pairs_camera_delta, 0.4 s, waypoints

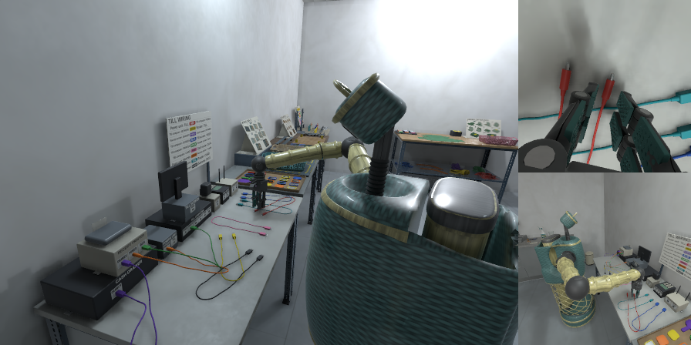R -2 175 1500, -2 95 31, -68 -24 70, 28. Base. Camera 1474, 2 -95 -31

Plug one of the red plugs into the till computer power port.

position x=+1 y=+19 z=+6 rotation rx=+0.1 ry=-0.4 rz=-0.2 | base forward=+0 left=+0 turn_left=+0.0
